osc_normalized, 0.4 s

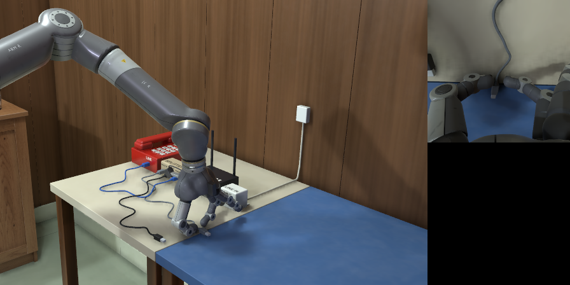R 604 -241 785, 13 0 -99, 99 -4 13, 17, tips 0 -21 157, 30 122 159, 0 19 160, -30 124 157. Base. Camera -274 -1014 1409, 73 61 -31, 65 -76 3

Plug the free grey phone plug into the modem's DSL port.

[0.005, -0.001, -0.001, 0.000, 0.000, 0.000, 0.90, 0.000, 0.023, 0.005, 0.000, 0.000, 0.000, 0.000, -0.037, -0.001, 0.000, 0.000, 0.000, 0.000, 0.000, 0.000]
